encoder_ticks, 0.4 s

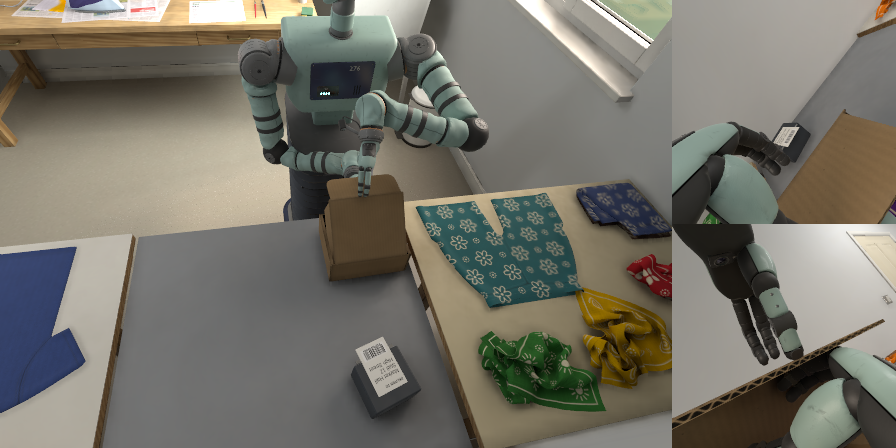R joints 14 0 -52 104 -73 -75 168, 449 23 964, 91 42 1, 38 -83 41, 51, tips 13 8 104, 18 72 105, 4 71 105. L joints 77 35 -60 130 77 -128 128, 436 2 1012, 24 -5 -97, -95 20 -25, 63, tips 13 1 104, 17 -74 105, 4 -74 105. Torso joints 236. Base. Camera 1049 -219 1704, -58 15 -80, 17 98 6
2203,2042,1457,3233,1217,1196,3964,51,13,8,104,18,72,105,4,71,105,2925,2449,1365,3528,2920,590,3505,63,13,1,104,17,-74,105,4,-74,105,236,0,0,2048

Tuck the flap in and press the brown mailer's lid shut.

2195,2044,1451,3233,1211,1192,3964,51,13,8,104,19,72,105,4,71,105,2911,2451,1362,3517,2880,617,3475,45,12,-8,104,17,-74,105,4,-73,105,236,0,0,2048
